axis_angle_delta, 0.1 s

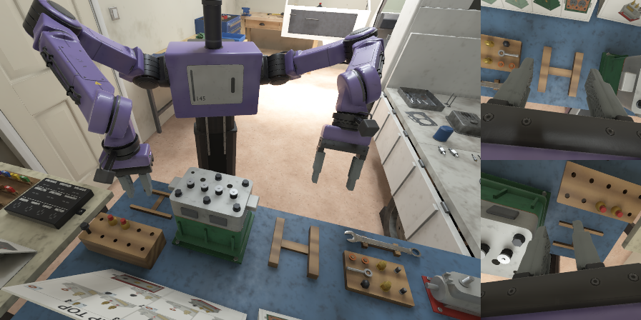R 527 -221 280, 0 0 -100, 4 -100 0, 31. L 608 234 339, 42 -19 -89, -41 -91 0, 68. Base. Camera 928 -45 701, -75 14 -65, 15 99 3

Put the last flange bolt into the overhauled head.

right position: -0.8 -4.9 0.0; rotation: -0.04 0.03 1.00 11.0
left position: 0.0 0.0 0.0; rotation: 0.90 -0.23 0.37 0.1
base: 0.0 0.0 0.0
